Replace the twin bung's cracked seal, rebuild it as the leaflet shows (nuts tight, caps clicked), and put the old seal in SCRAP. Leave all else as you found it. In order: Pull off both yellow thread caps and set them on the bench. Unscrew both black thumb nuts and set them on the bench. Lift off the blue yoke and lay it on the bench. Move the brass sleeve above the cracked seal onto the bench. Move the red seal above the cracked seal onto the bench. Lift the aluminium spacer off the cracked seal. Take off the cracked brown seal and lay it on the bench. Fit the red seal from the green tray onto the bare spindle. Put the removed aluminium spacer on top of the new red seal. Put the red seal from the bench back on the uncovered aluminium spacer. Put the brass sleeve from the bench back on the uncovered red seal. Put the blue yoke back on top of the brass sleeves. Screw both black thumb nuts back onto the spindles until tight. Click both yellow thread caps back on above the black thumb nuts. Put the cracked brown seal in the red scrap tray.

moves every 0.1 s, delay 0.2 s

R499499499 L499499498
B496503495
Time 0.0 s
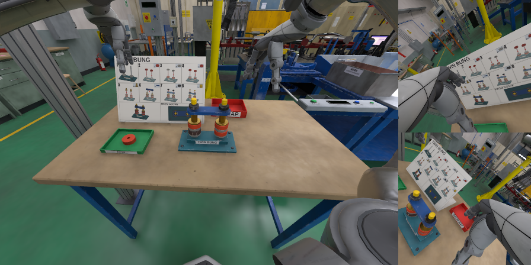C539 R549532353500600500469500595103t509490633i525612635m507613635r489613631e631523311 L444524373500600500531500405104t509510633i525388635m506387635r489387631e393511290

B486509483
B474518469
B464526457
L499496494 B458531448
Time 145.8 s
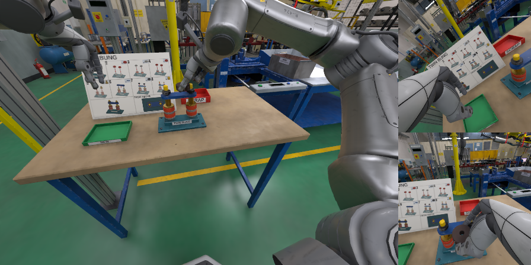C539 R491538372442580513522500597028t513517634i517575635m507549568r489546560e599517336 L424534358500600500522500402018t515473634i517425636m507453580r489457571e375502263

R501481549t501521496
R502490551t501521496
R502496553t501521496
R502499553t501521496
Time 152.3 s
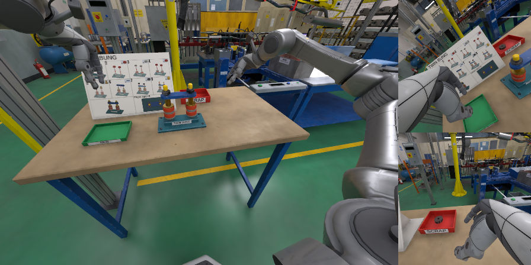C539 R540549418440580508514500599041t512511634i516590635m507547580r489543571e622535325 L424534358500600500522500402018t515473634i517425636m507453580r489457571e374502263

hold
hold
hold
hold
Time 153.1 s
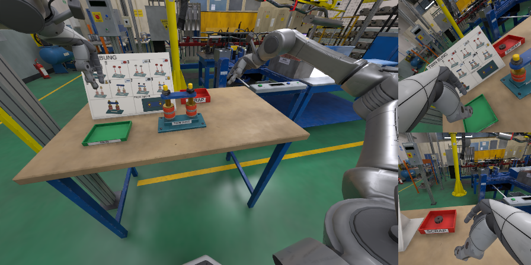C539 R540549418440580508514500599041t512511634i516590635m507547580r489543571e622535325 L424534358500600500522500402018t515473634i517425636m507453580r489457571e374502263

done
